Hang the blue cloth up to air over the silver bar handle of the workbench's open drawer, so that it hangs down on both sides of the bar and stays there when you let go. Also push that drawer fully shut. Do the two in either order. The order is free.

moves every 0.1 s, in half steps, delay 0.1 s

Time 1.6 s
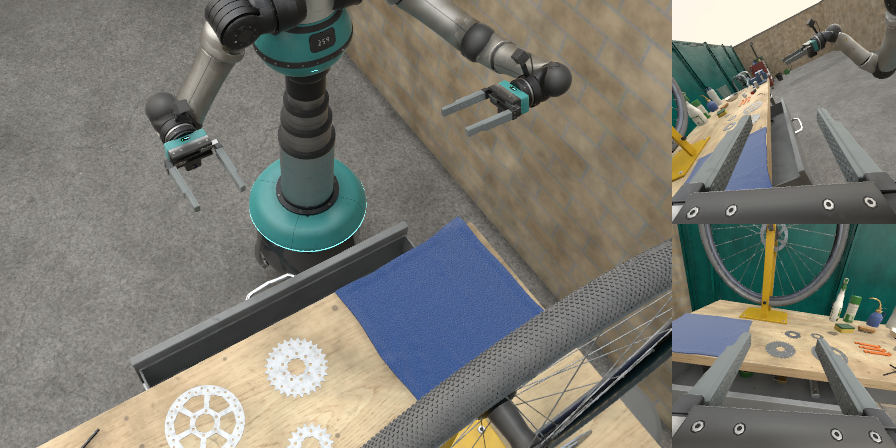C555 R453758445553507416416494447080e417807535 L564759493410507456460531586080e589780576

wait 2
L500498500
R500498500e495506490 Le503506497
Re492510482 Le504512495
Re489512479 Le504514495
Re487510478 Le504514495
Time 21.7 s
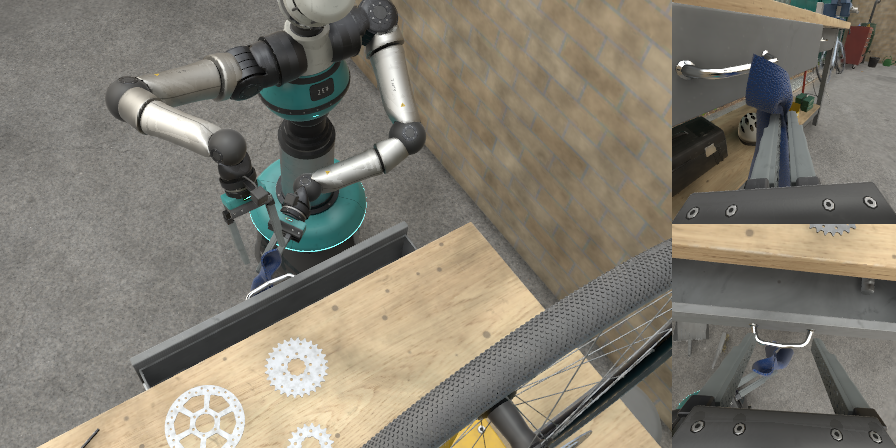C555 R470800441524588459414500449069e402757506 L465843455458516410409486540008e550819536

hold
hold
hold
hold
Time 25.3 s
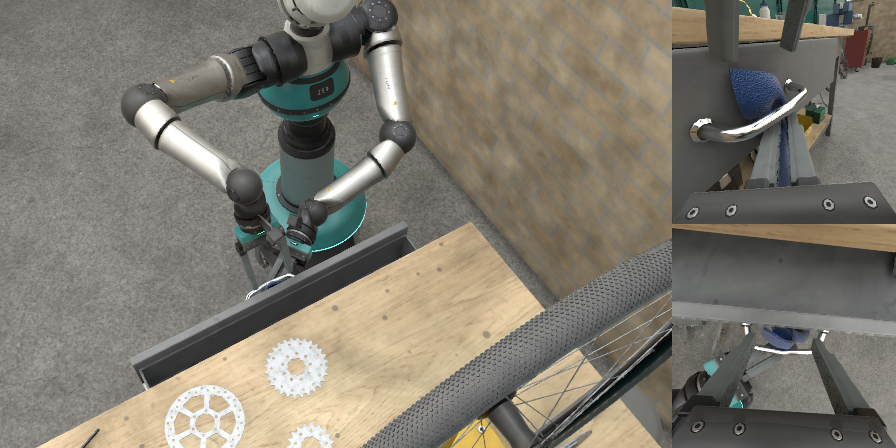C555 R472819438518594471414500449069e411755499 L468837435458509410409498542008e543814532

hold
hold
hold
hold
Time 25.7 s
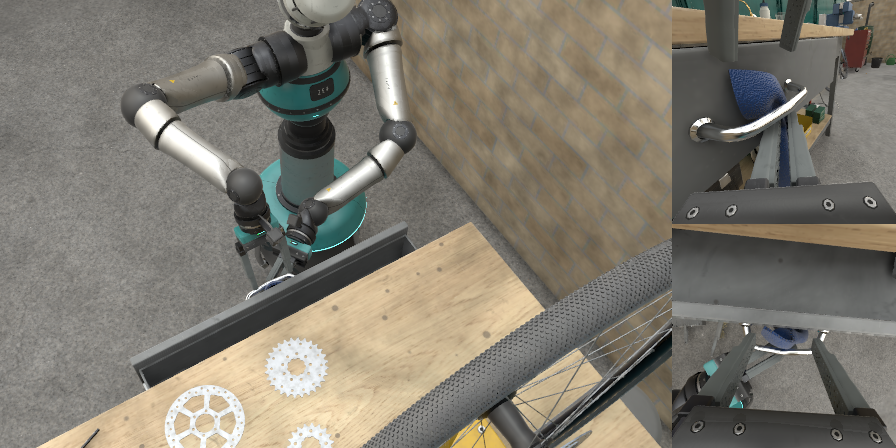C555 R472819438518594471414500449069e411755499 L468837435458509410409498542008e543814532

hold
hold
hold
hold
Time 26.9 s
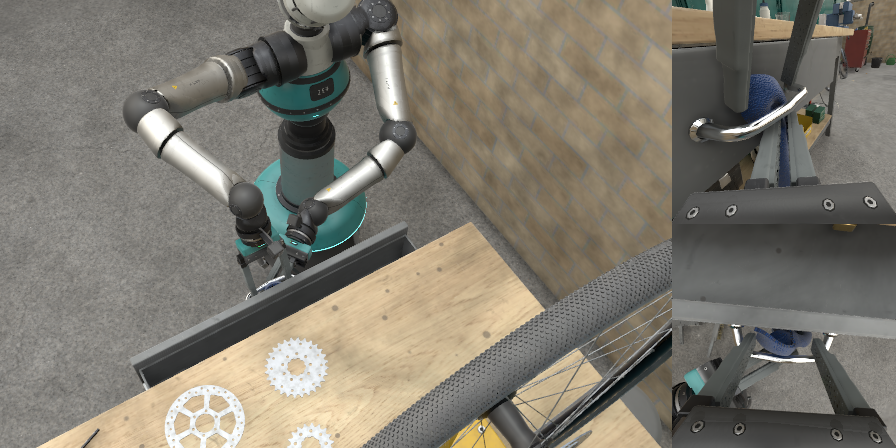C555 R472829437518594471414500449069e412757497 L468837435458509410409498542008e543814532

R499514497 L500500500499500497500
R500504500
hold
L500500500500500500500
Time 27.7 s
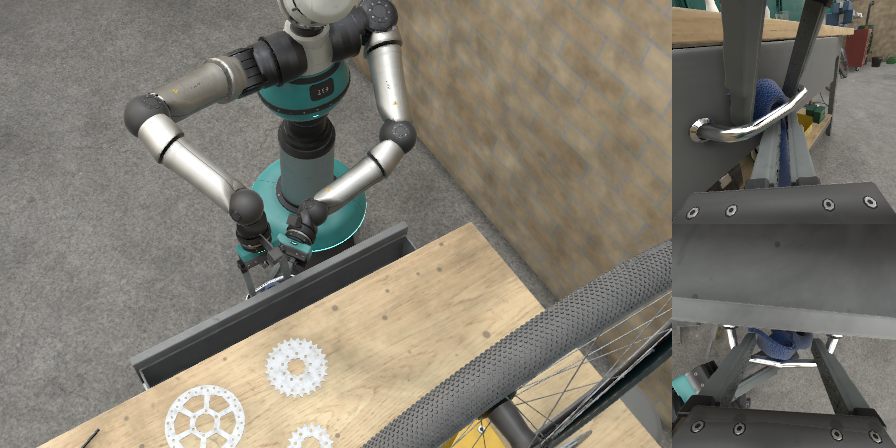C555 R472833436518594471414500449068e412759496 L468837435458509410409498542008e543813532

R500500500500500500460
R500500500500500500460
R500500500500500500460
hold
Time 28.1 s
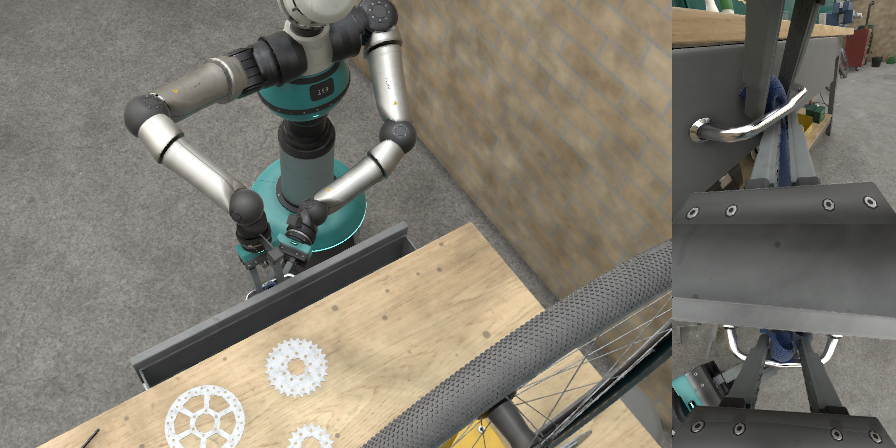C555 R472833436518594471414500449032e412759496 L468837435458509410409498542008e543813532

hold
hold
hold
hold
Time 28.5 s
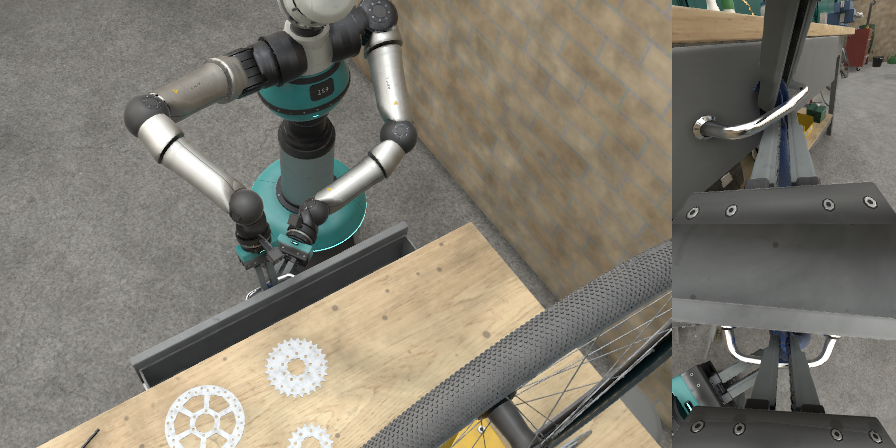C555 R472833436517594470414500449010e412759496 L469838435458509410409498542008e544814532

hold
hold
hold
hold
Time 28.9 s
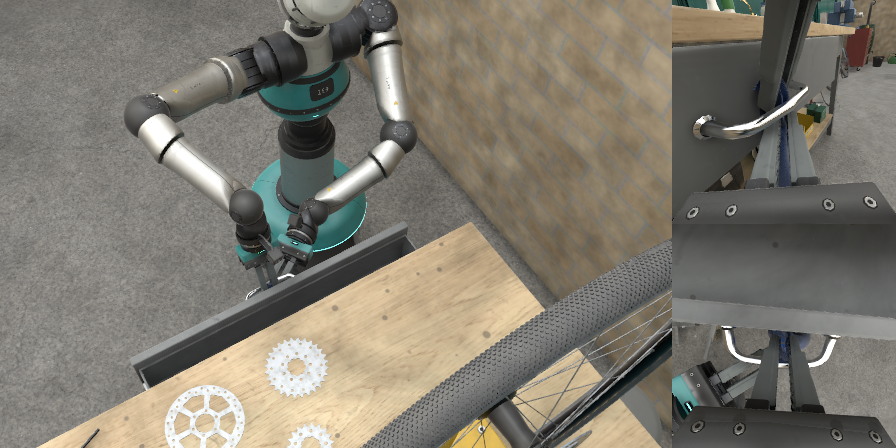C555 R472833436517594470414499449010e412759496 L469838435458509410409498542008e544814532

hold
hold
hold
hold
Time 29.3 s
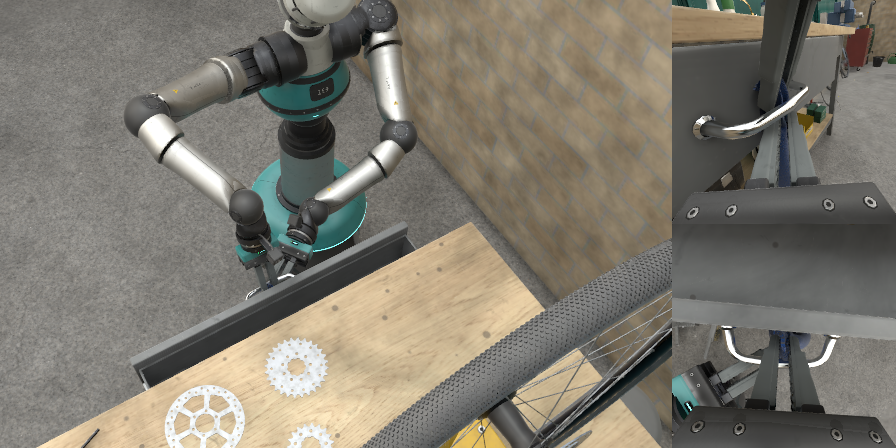C555 R472833436517594470414499449010e412759496 L469838435458509410409498542008e544814532

hold
hold
hold
hold
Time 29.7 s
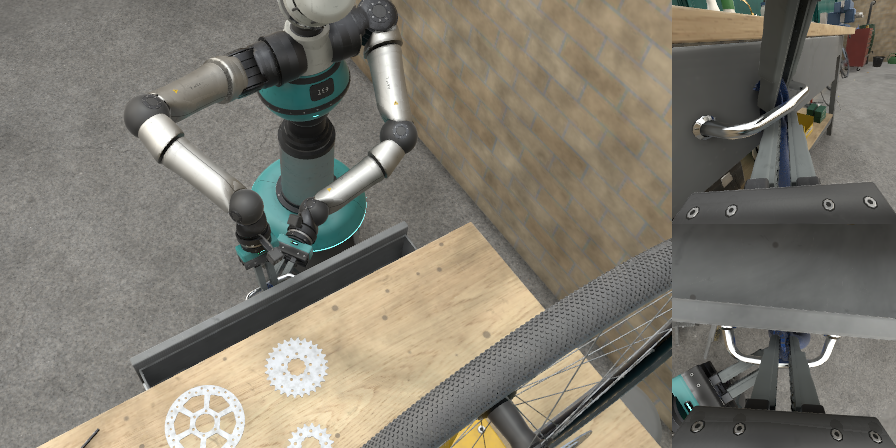C555 R472833436517594470414499449010e412759496 L469838435458509410409498542008e544814532

hold
hold
hold
L500500500500500500500
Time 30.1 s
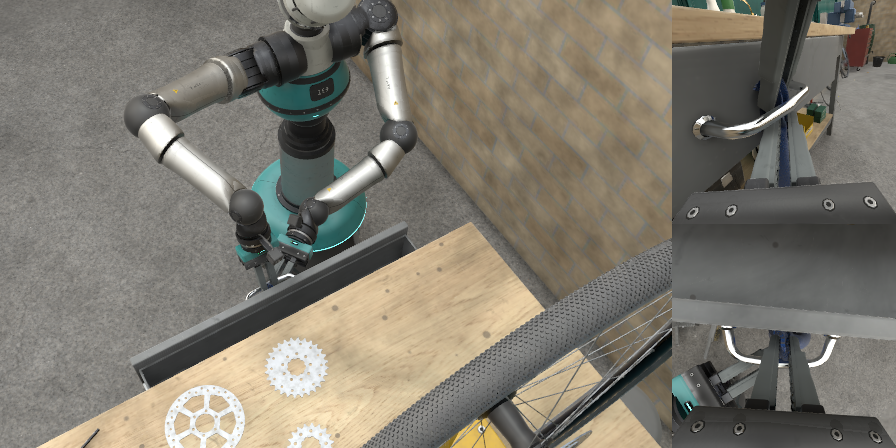C555 R472833436517594470414499449010e412759496 L469838435458509410409498542008e544814532

hold
hold
hold
L500500500
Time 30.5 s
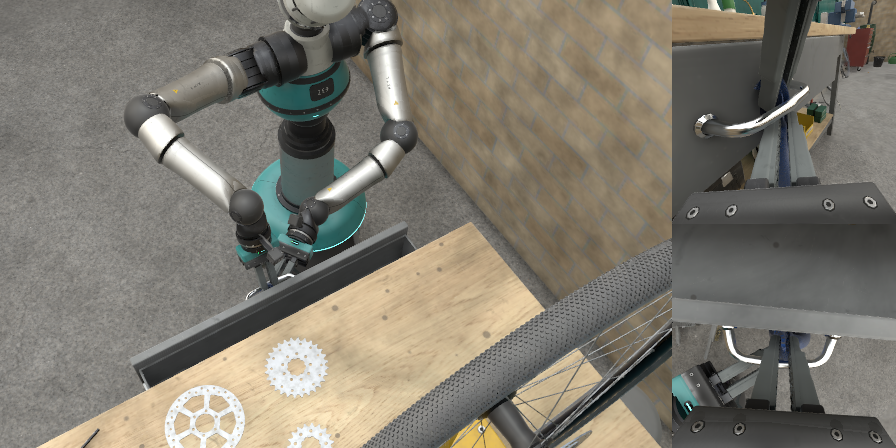C555 R472833436517594470414500449010e412759496 L469838436459509409409498541008e544814532

hold
hold
hold
L498500499500500500514
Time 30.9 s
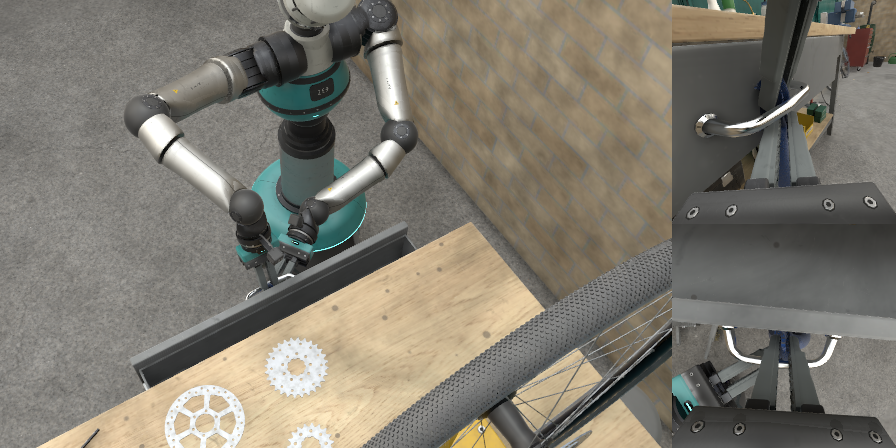C555 R472833436517594471414500449010e412759496 L469838436458509409409498542008e544814532

hold
hold
hold
hold
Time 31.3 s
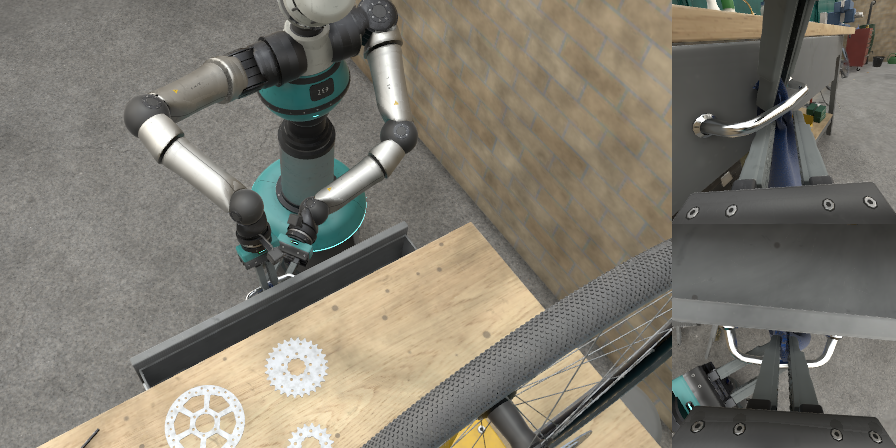C555 R472833436518594471414500449008e412759496 L469838436458509410409498542022e544814532

L504498506
L507496517500502500500
L512496532
R499498502 L518498545
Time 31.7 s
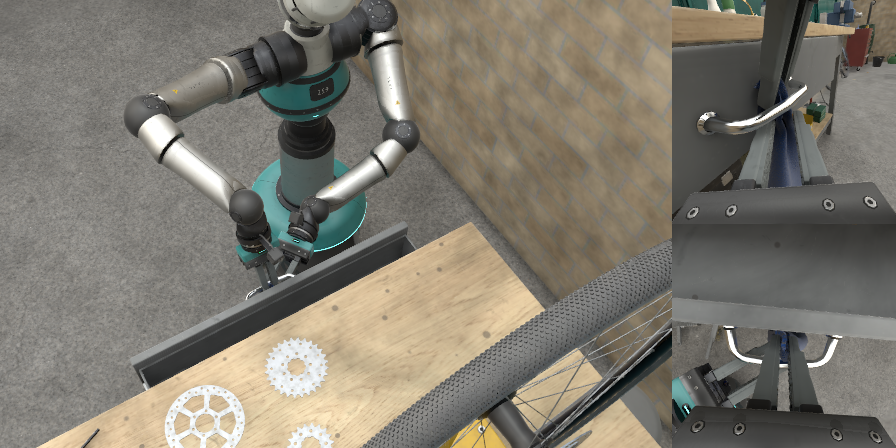C555 R472833436518594471414500449008e412759496 L470837438458509410409498542022e546813532

R499488502 L525500549500498500500
R499474502 L527500550501494498500
R501456504 L529498549503488497500
R500444506 L534498548508480496500
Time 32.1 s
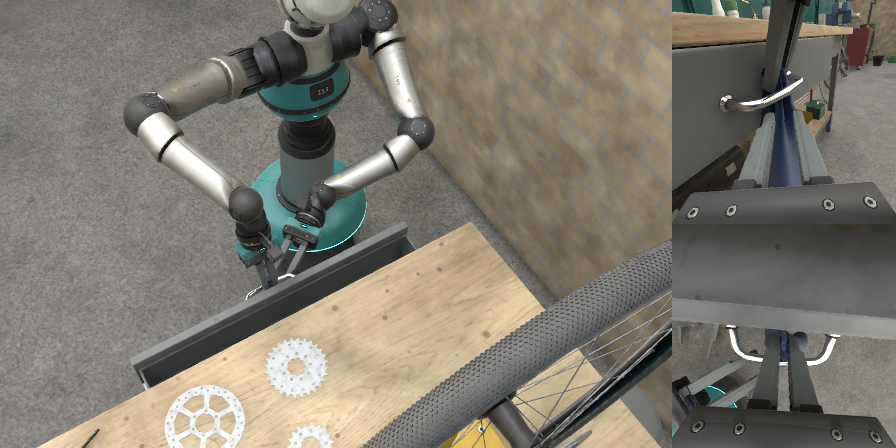C555 R472831436518594471414500449008e411758496 L475837448460510409409498541022e555814536

R501434504500498500500 L537500550508478496500
R499428504 L537498550508478496500
R498422506498500499500 L538498548508476496500
R498416506 L537498545508476496500
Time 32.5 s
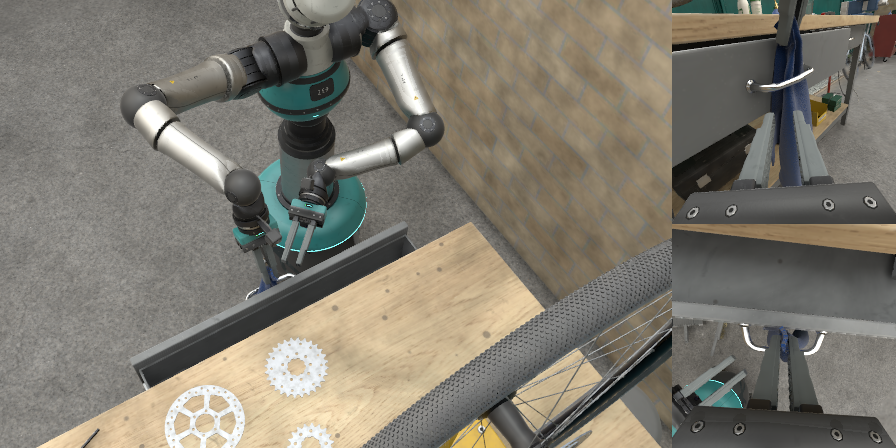C555 R472817437518594471415501448008e410754499 L482837459474516405403499526022e560813538

R498414506498500499500 L540496531507474498500
R500412506e504478512 L545494512507470498500
R497412508498500499500 L545494499507468498500
R495418509498500499500 L547492494506466500500
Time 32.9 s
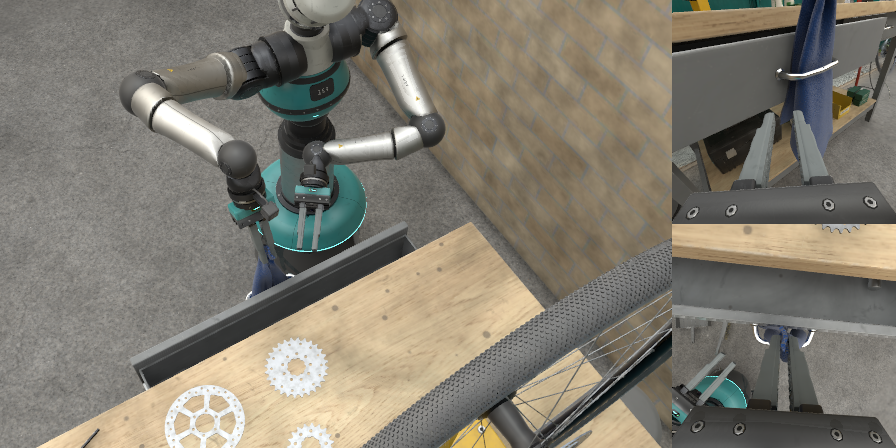C555 R472798438519593469414500448008e411749502 L491836466494522403400500506022e561815539

R487444523 L543494494504470501500
R474484542498500499500 L532496495504476501500
R461518560 L518496496503486499500
R453536570 L507498498501494498500
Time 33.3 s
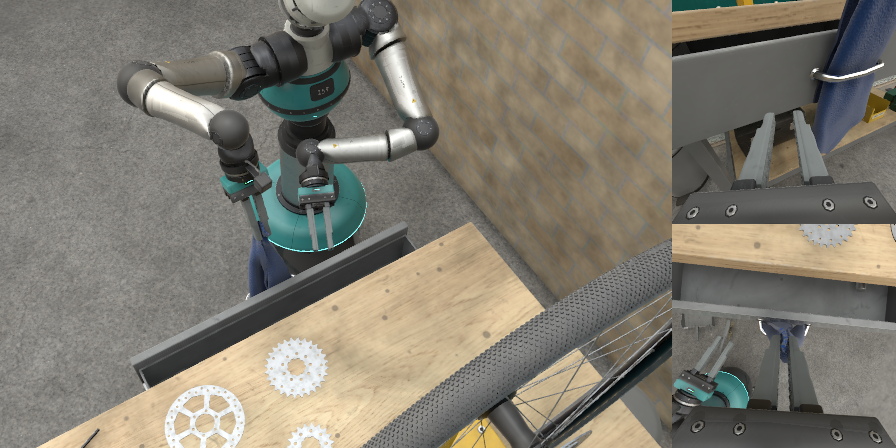C555 R468786444519593468414500448008e408747506 L500834465515525404401499484022e557817538

R455546571
R456554567
R462566558
R470578549498500499500e487662489 Le502500501
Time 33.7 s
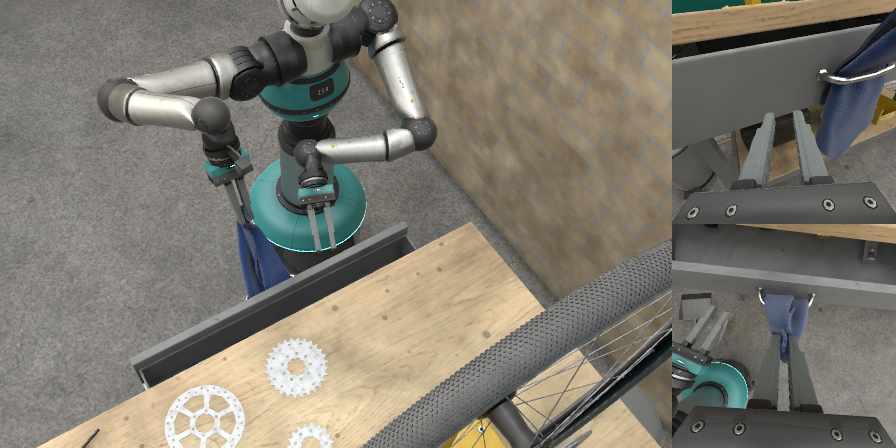C555 R459795459520592467415500448008e394766511 L501834465518526405402500482022e556817538

R474584544e505668498 Le501494496
R472586543498502499500e509644522
R478588532496502499500e499610551
R484590520494502498500e487578570
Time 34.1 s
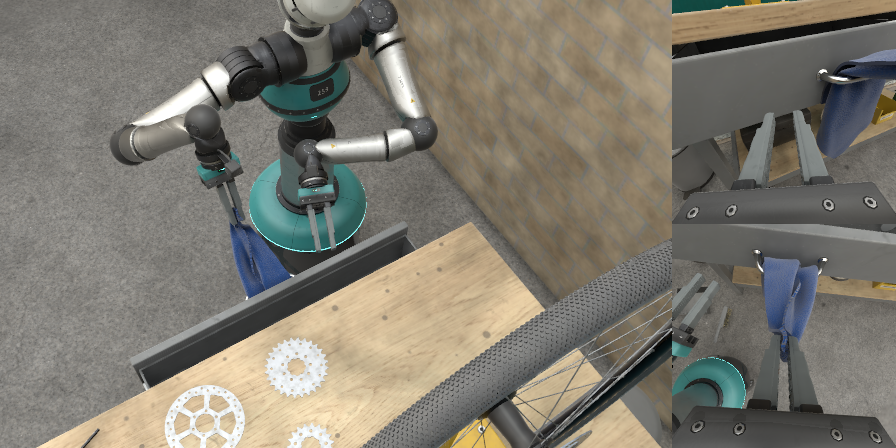C555 R454812469522591465415501448008e393801511 L501834465518526405402500482022e556816537

R493592508494500498500e485558576
R499594497492500497500e495556573
R504592489491500495500
R507588486491500495500
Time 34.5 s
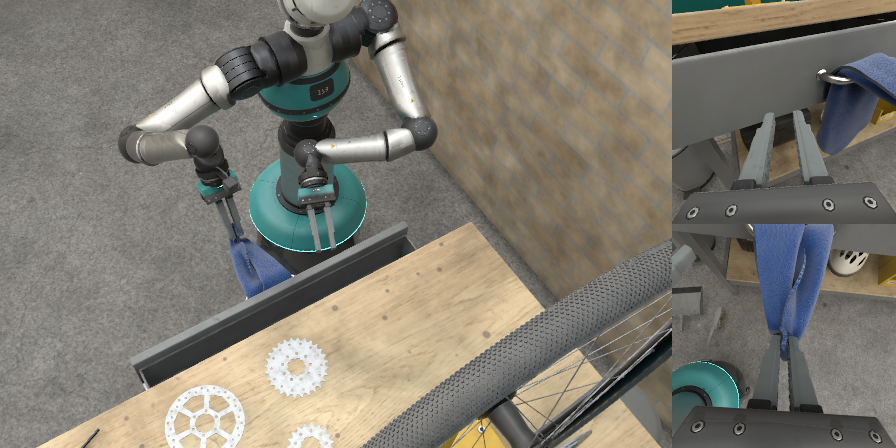C555 R452832471524589461415500448008e391817527 L501834465518526405402500482022e556816537

R513580477489500494500
R519570464488500493500
R523564459486502493500
R526562458486502493500
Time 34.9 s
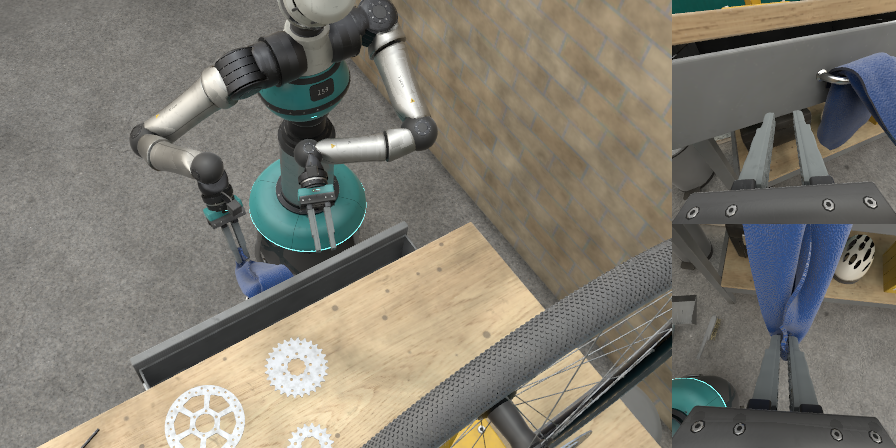C555 R455850466529584454415500448008e394826538 L501834465518526405402500482022e556816537

R522554463488500493500
R517542470489500494500
R511524481493500495500
hold
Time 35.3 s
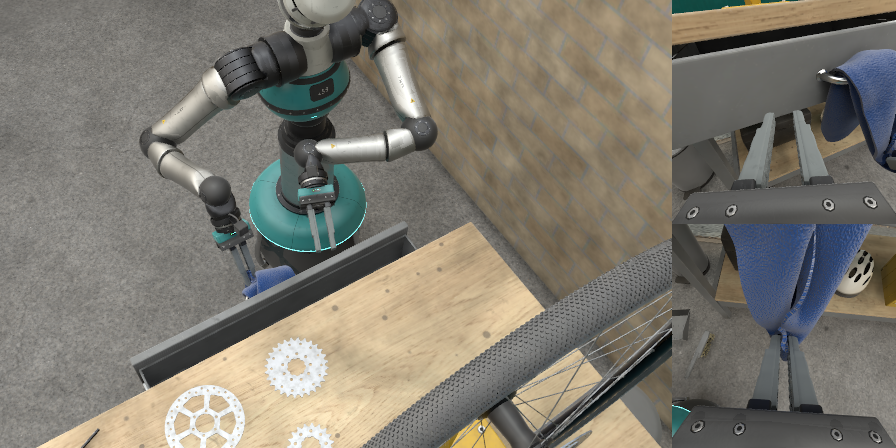C555 R460861459532578446415500448008e398832541 L501834465518526405402500482022e556816537

hold
R500500500
hold
hold
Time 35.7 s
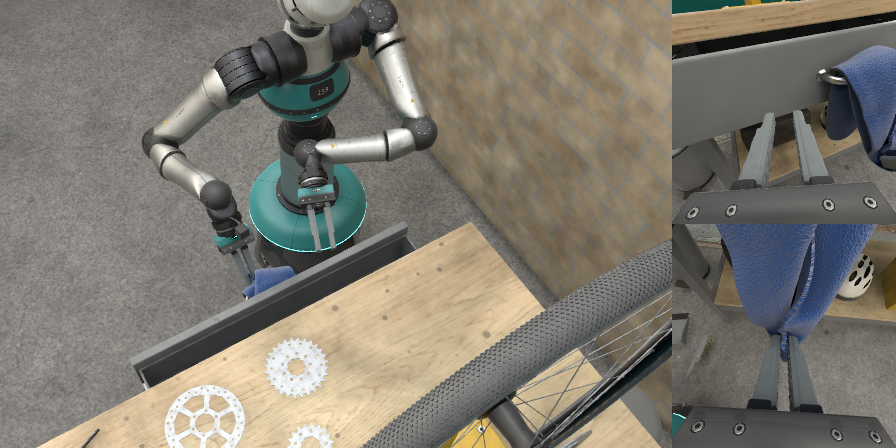C555 R460863458533577445415500448008e399833541 L501834465518526405402500482022e556816537

hold
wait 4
R500500500500500500532
hold
hold
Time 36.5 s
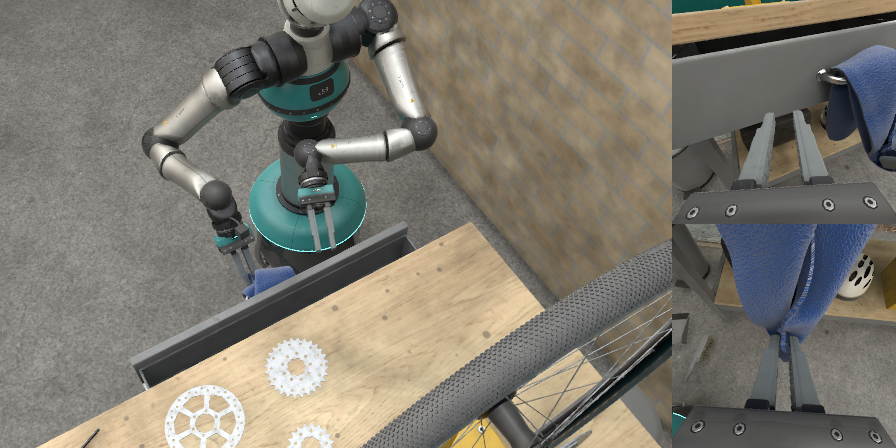C555 R460863458533577445415500448016e399833541 L501834465518526405402500482022e556816537

hold
hold
hold
hold
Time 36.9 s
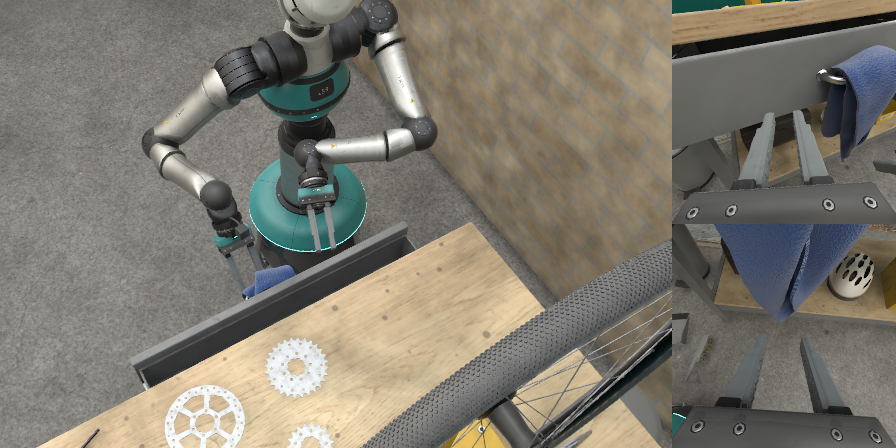C555 R460863458533577445415500448040e399833541 L501834465518526405402500482022e556816537

hold
hold
R495496509
R485488522
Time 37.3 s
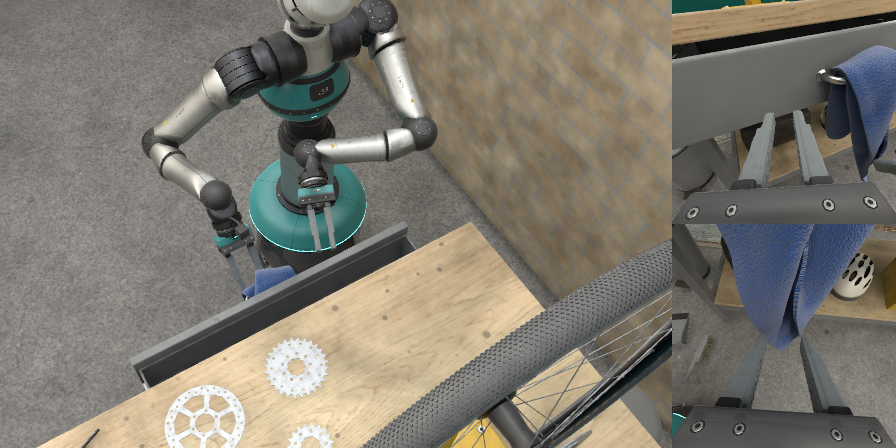C555 R460862458533577445415500448040e399833541 L501834465518526405402500482022e556816537

R479480535 L505500491
R474476544 L513500481
R461470531 L518500475
R445462510 L519500471
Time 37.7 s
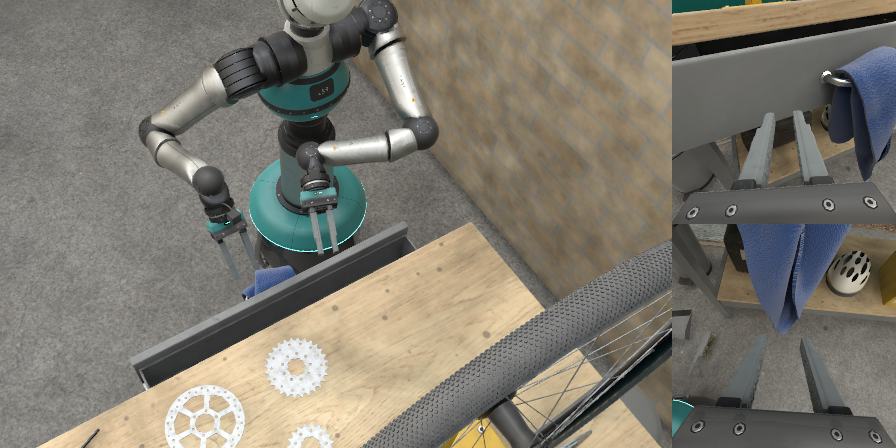C555 R455858466533577445415500448040e396831548 L503834462518526405402500482022e557815537

R430456487e476468515 L520502467499500502500
R420452473498500499500e478468503 L523502466
R415450465 L524500464
R415450465 L526500458502500501500
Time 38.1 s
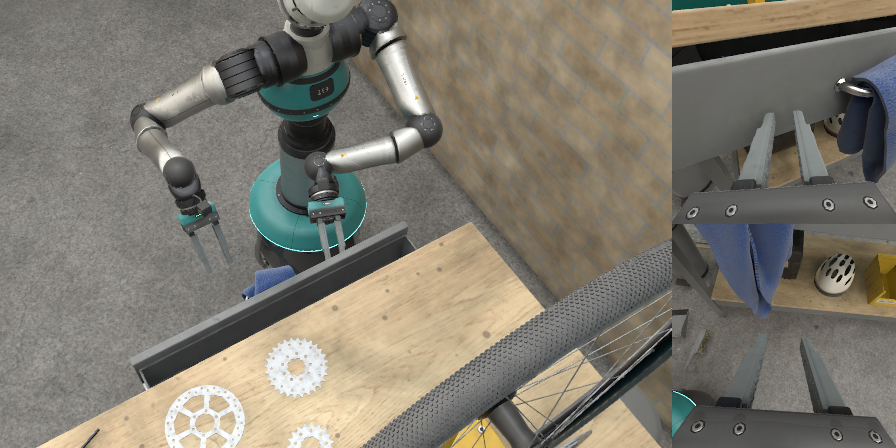C555 R439848462533577445414500448040e392825552 L508835455518525405402499481022e559814538

R515510505 L499502497500500500500
hold
R526512511
hold
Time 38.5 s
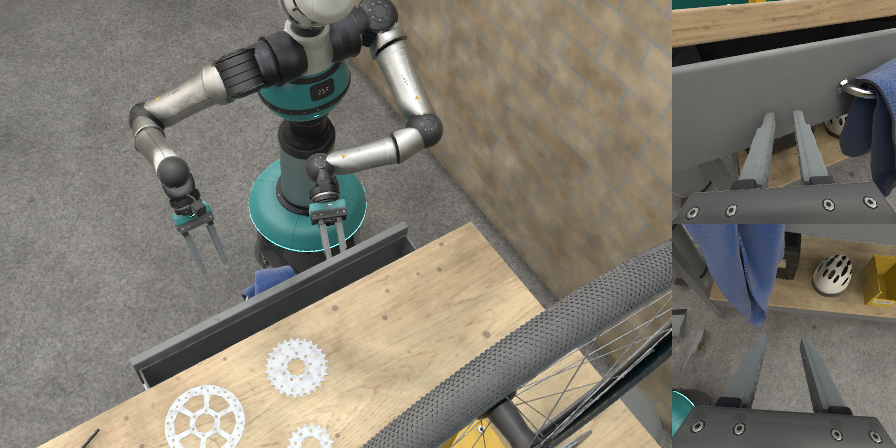C555 R438848462533577445414500448040e391824552 L508835455518525405402499481022e559814537

hold
hold
hold
hold
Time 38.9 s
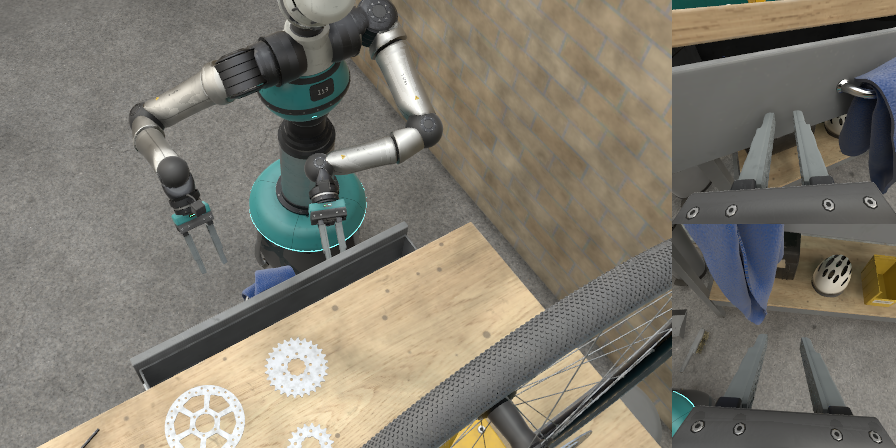C555 R438848462533577445414500448040e391824552 L508835455518525405402499481022e559814537

hold
hold
hold
hold
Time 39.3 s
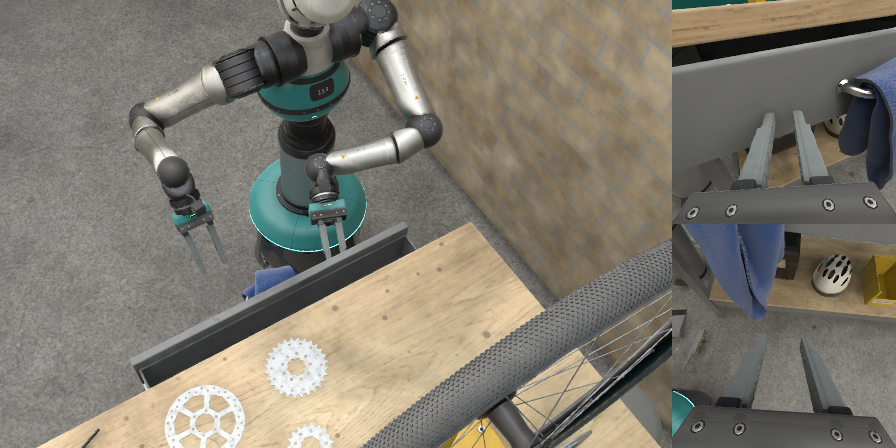C555 R438848462533577445414500448040e391824552 L508835455518525405402499481022e559814537

hold
hold
hold
hold
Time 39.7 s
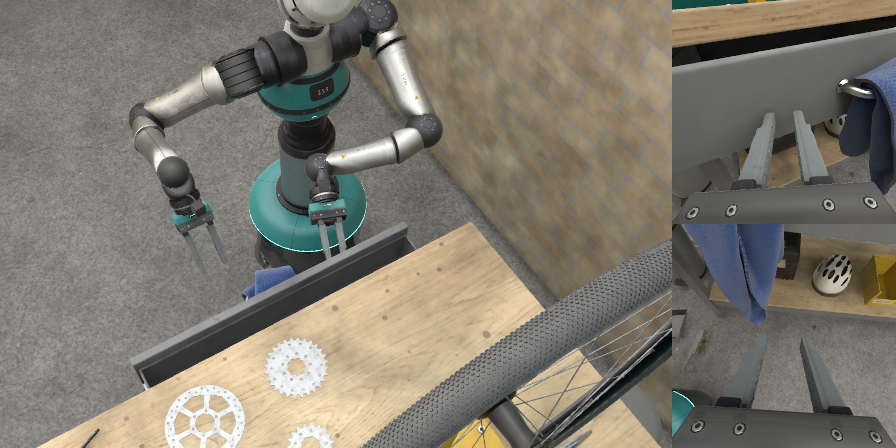C555 R438848462533577445414500448040e391824552 L508835455518525405402499481022e559814537

hold
hold
hold
hold
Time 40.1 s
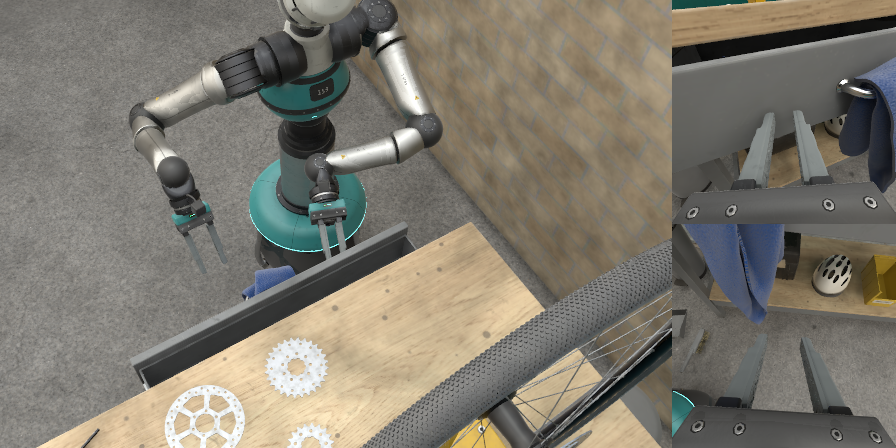C555 R438848462533577445414500448040e391824552 L508835455518525405402499481022e559814537

hold
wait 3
L503500497
L505500493
L508500490
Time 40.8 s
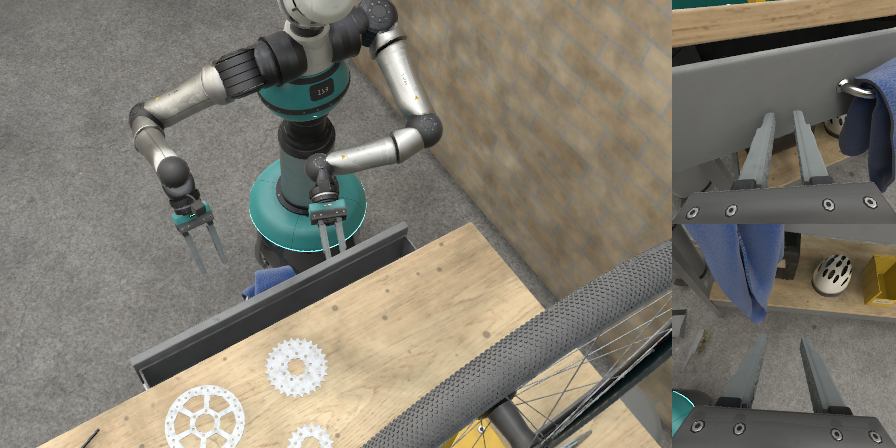C555 R438848462533577445414500448040e391824552 L508835455518525405402499481022e559814537

L509500488
L510500484
L510500484
hold
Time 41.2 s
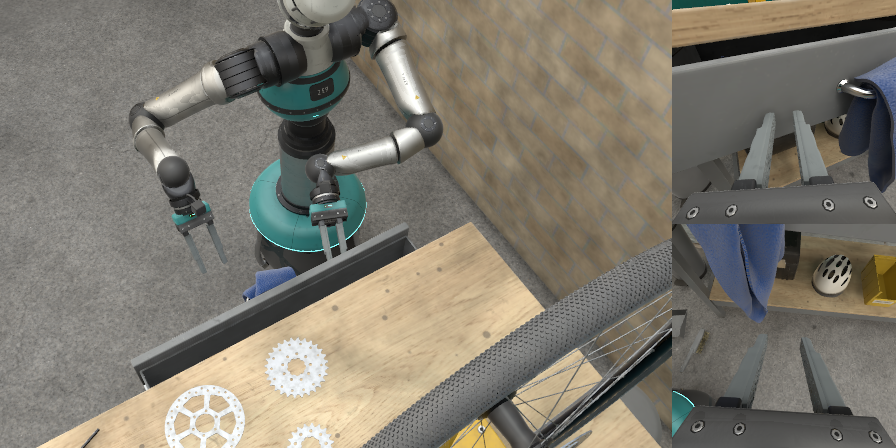C555 R438848462533576445414500448040e391824552 L508835454518526405402499481022e559813537

hold
hold
L510500484
L515500478
L520500469
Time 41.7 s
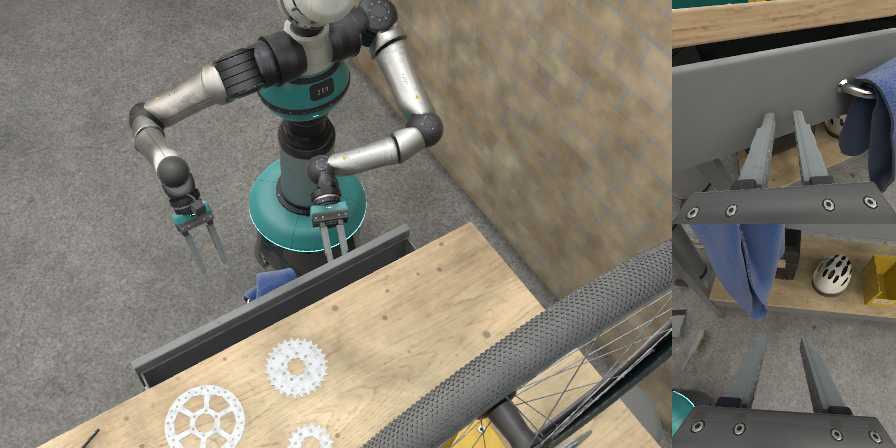C555 R438848462533576445414500448040e391824552 L509835453518526405402499481022e559813537

L522500463
L526500458
L528500453
L531500450
